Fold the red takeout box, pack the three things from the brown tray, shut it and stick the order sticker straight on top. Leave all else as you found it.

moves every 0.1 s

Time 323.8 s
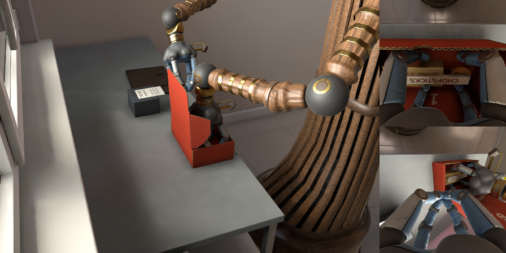C534 R497684597520579442453456424005t500488678i511500679m500513678r488501678e541620723 L513717548500600500591500459096t500558679i557500679m500442679r441500679e591628481

hold
Rr504499498
Li501500501
Lr500497501
hold
R501500500 Lr501497501
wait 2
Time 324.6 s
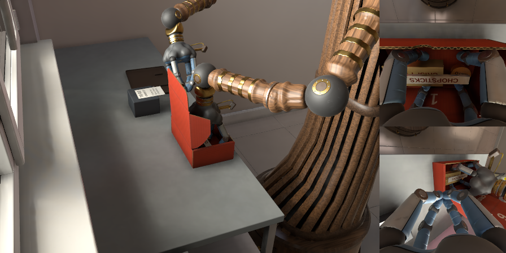C534 R497684597521579442453456423005t500488678i511500679m500513678r488500678e541619723 L513717548500600500591500459096t500558679i558500679m500442679r442500679e591628481

R501499499
Li502500501
hold
hold
hold
hold
Rm500497498
Ri496500498
hold
hold
hold
hold
Lr500496501
hold
Li502501501
Rm501496498
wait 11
Li502501502
hold
hold
hold
Lr500496500
hold
hold
hold
hold
L502506500499501500500i503501501
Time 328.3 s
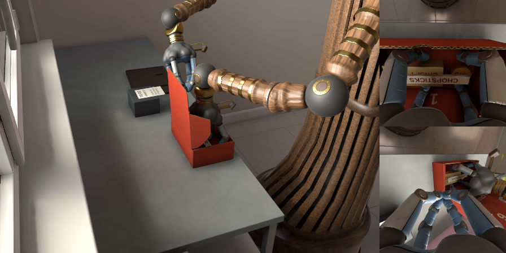C534 R497684597521579442453456423005t500488678i511500679m500513678r488500678e541619723 L513717548500600501591500459096t500558679i557500679m500442679r442500678e591628481

hold
Lr501497501
hold
hold
Lr500499501
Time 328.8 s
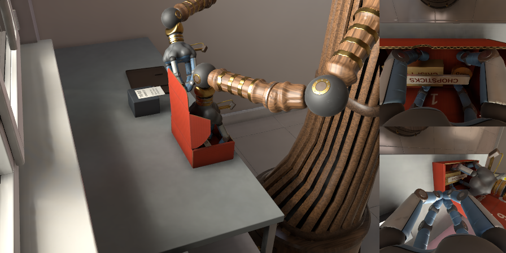C534 R497684597521579442453456423005t500488678i511500679m500513678r488500678e541619723 L513717548500600500591500459096t500558679i558500679m500442679r443498679e591628481

hold
Lr500500501
hold
Lr500501501
hold
R499494499501500500500 L502500500
R497485498503500501500 L503491500r500501501
R494475497506500502500e478478497 L502479499i503500500
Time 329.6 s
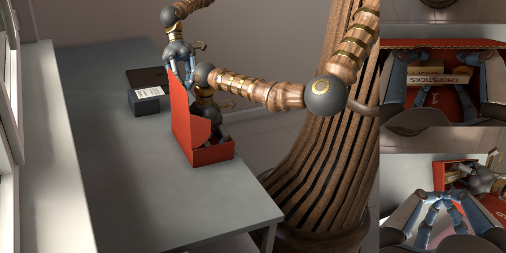C534 R496681596520580444453457423005t500488678i511500679m500513678r488500678e539617723 L513715548500600500591500458096t500558679i560501680m500442679r442499680e591627480

R492466497508500503500e471469495 L502470499i499499499
R491460496509500504500t500503499e469466492 L506464500i498499499r500501499
R490459496509499504500e469466489 L512459501
R490460492509499503500e467465483 L522462504
R490460488509500502500e466464477 L535470507r501500500
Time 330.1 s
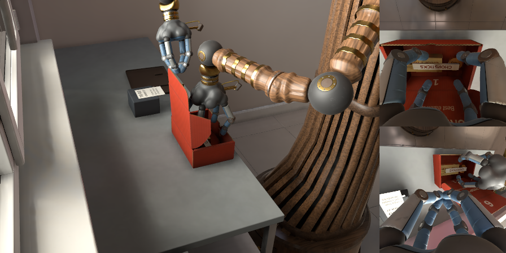C534 R490663595516589456456467417005t500489678i511500679m500513678r488500678e523599719 L517698548499600500591500458096t500558679i559500679m500442679r443500679e592622474

R491462483510499501500e465463470 L539478498503500500500t500494500i494500500m500506500r506500500e519489476
R492465479511498499500e465464462 L535482480507500502500t500488500i488500500m500511500r512500500e533480463
R493467475511498498500e467466456 L529485465510500503500t500488500i488500500m500512500r512500500e546475456
R495468472510498498500e470467453 L525488458512500503500t500488500i488500500m500512500r512500500e549465453
R497472470510498499500 L522487455513500503500t500498499i497500499m500503499r503500499e556469459
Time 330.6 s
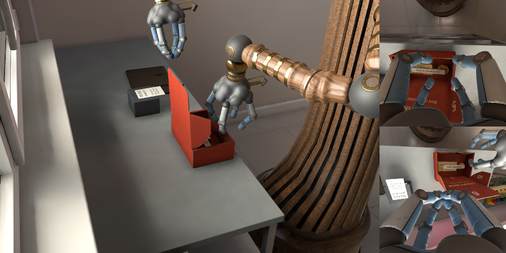C534 R485642584518596477458486410005t500489678i511500679m500513678r488500678e505579699 L535686538494599513591511459069t500544679i546500679m500455679r456500679e612611454

R499479466509498502500 L519483454514500504500t500491497i486500496m500513496r514500496e565481471
R504488462507498505500 L514478457514500505500t500496500i496500500m500503500r504500500
R508497460505498507500 L507470462515500505500t500498501
R509503461504498508500e491490452 L501468469514500504500t500499500i497500500m500502500r502500500
R509506463504498508500e494491455 L498474476511500504500t500489496i483500494m500516494r517500494
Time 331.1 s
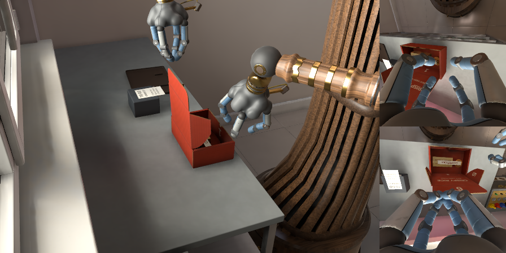C534 R486637563510599491462495408005t500489678i511500679m500513678r488500678e496568672 L541672516486591538589529464058t500538678i539500678m500461678r463500678e644603444

R508505467503498507500e496492459 L498483486507500503500t500500501i499500500m500500501r501500500
R506503475502499506500 L499492495i505500502r494500502
R504501485501499504500
R503499495 Lm500497501
Lr498500501
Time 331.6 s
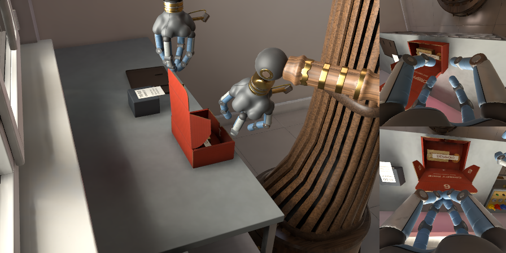C534 R489639550502600496465497406005t500489678i511500679m500513678r488500678e495565658 L540668512483588544588533466057t500538679i538500678m500462679r462500678e649603443

hold
hold
hold
hold
R501500502 L501500502
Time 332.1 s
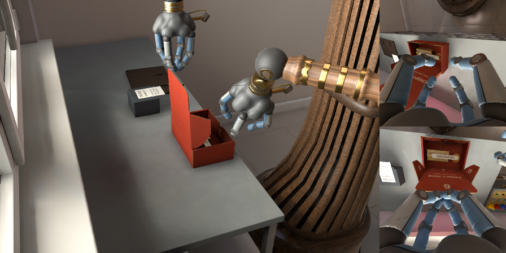C534 R489639550502600495465496406005t500489678i511500679m500513678r488500678e495565658 L540668512483588544588533466057t500538679i538500678m500462679r461500679e649603443

R501500503
hold
L501499501
hold
R501500501
R500506502
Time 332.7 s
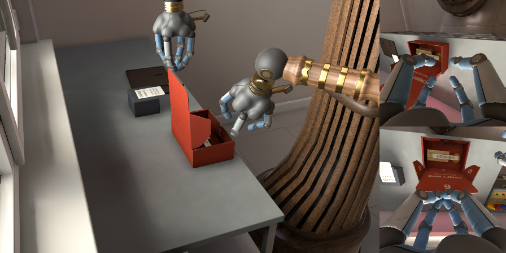C534 R489639550502600495465496406005t500489678i511500679m500513678r488500678e495566658 L540668513483588544588533466057t500538679i538500678m500462679r461500679e649603443

R500512502
R501515502
R502515502
R506509504500500501500
R511505507500500502500
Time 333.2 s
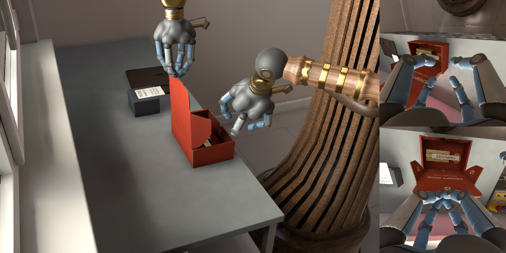C534 R490645551501600495465496406003t500488679i512500679m501511676r488500678e496569659 L540668512483588544588533466057t500538679i538500678m500462679r461500679e649603443

R514506508499500502500t500510494i485501491m499488494r515500492e500500505
R514506508t500519488i472501481m499476485r528500482e500500505
R512506508t500524484i465501474m499469478r534500475e501505502
R510507507501500499500i466501475m499470479e501506500
R510509506502500497500t500523485
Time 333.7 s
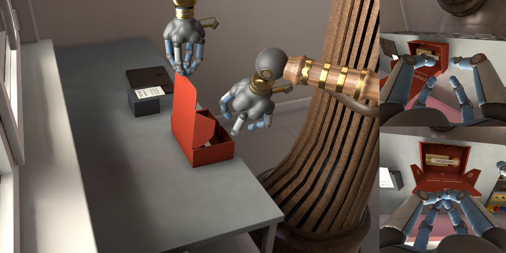C534 R496645553499600493465494407000t500490678i510499678m501508675r491500678e496569662 L540668513483588544588533466057t500538679i538500678m500462679r461500679e649602443

R510512506503500496500
R510515506503500496500i466502475
R509518506502500495500m499471480r533500476
R507522505502500495500t500524485i465502475r534500476
R506521504503500495500t500523485i466502476m498472481r533500477
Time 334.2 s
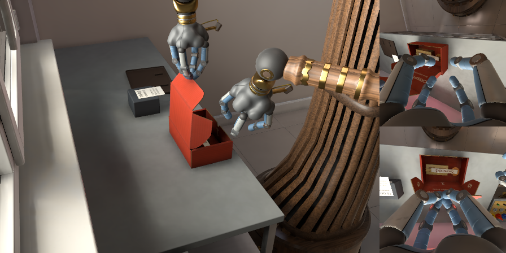C534 R501651555508600497465500406000t500490678i511498679m501508676r491500678e496574662 L540668513483588544588533466057t500538679i538500678m500462679r461500679e648603443

R505513503502500496500t500522486i467502477m499473481r531500478
Rt500499500i495502500m498501503r503500501
Rm498499503
Rt500500499
Rt500512494i482501489m499487492r516500490
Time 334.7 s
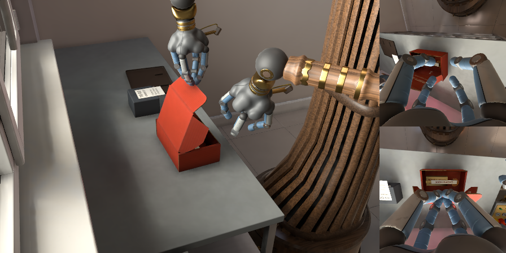C534 R503654556511599499465503406005t500486680i512499682m501511681r489500681e497576661 L540668512483588544588533466057t500538679i538500678m500462679r461500679e649603443

Rt500521488i470501479m499474481r529500480
Rt500525484i464502473m499468475r534500474
Rt500525484i464502473r535500474 L500500502t500497500i499500500m500502500r502500500
Ri463502472m499468475r535499473 L498505508502500502500t500491500i493500500m500507500r508500500
Rt500526483i462502471m499467474r536500472 L494512517503499505500t500487500i489500500m500512500r512500500
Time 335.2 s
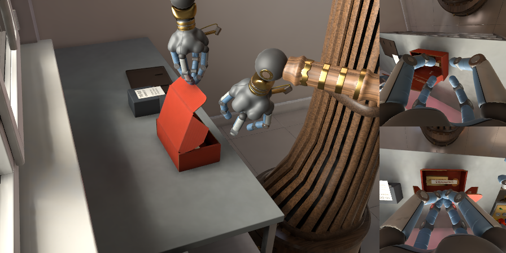C534 R503654556511599499465503406000t500489679i510498681m502509679r491500680e497576661 L539669514482588545588535467051t500535679i536500679m500464679r464500679e649604444

L491519525505499508500t500488500i489500500m500512500r513500500
L488524532506499510500t500494500i495500500m500505500r506500500
L486526535506499512500t500497500i495500500m500505500r505500500
L485526535506499512500t500497499i497500499m500503499r504500498e505535524
Rr536499472 L482524535506499508500t500495497i493500497m500508496r508500496e494530522
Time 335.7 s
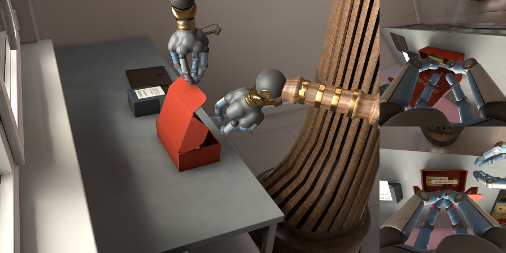C534 R503654556511599499465503407000t500489679i510499681m502509679r491501680e497576661 L532682531466577554580554473028t500523679i525500679m500475679r476500679e653622455

L479521536506500504500t500501500i498500500m500502500r501500500e482526520
L478520536505501503500t500502501e476523519
L479519534504500503500
L483515528503500502500
L487511521503500501500
